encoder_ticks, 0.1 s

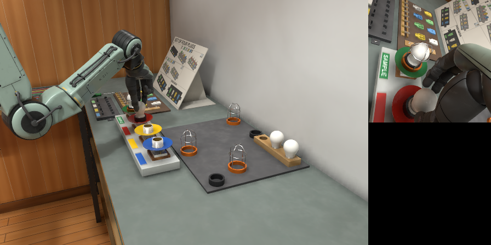R joints -31 6 115 23 -91 -34, 435 327 130, 1 0 -100, 30 95 0, 44, tips 19 24 148, 31 88 150, 8 88 150, -13 48 80. Torso joints 704. Base. Camera 419 -762 512, 15 91 -39, 98 -17 -3
1690,2115,3357,2308,1014,1656,44,19,24,148,31,88,150,8,88,150,-13,48,80,704,0,0,2048

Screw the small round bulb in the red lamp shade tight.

1717,2153,3308,2394,951,1517,38,19,28,148,31,84,150,8,84,150,-13,48,79,704,0,0,2048
